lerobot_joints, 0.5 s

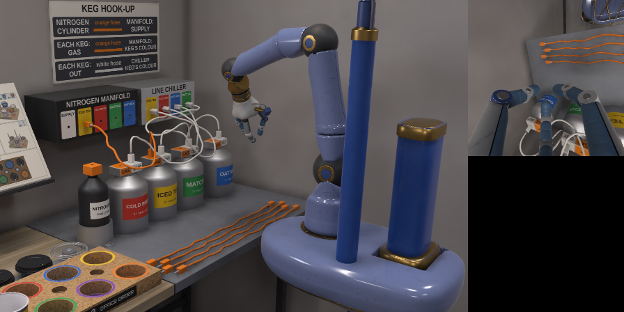R joints -3 5 -12 109 -31 65 -49, 434 -171 292, 0 -48 -88, 59 71 -39, 24, tips 0 -20 146, 18 10 147, -17 10 146. Torso joints 581. Base. Camera -568 1346 702, 56 -79 -26, -81 -58 2
{"j1.pos": -3.4, "j2.pos": 5.5, "j3.pos": -11.7, "j4.pos": 109.1, "j5.pos": -30.7, "j6.pos": 64.5, "j7.pos": -48.9, "grip.pos": 17, "thumb_x.pos": 0.0, "thumb_y.pos": -20.4, "thumb_z.pos": 146.5, "index_x.pos": 17.9, "index_y.pos": 10.5, "index_z.pos": 146.8, "middle_x.pos": -17.0, "middle_y.pos": 9.8, "middle_z.pos": 146.3, "t1.pos": 581.1, "forward.pos": 0.0, "left.pos": 0.0, "turn_left.pos": 0.0}

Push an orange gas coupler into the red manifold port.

{"j1.pos": -3.7, "j2.pos": 20.4, "j3.pos": -19.0, "j4.pos": 120.4, "j5.pos": -51.1, "j6.pos": 44.0, "j7.pos": -52.2, "grip.pos": 18, "thumb_x.pos": 0.0, "thumb_y.pos": -20.3, "thumb_z.pos": 146.4, "index_x.pos": 18.0, "index_y.pos": 10.6, "index_z.pos": 146.6, "middle_x.pos": -17.2, "middle_y.pos": 9.9, "middle_z.pos": 146.4, "t1.pos": 581.3, "forward.pos": 0.0, "left.pos": 0.0, "turn_left.pos": 0.0}
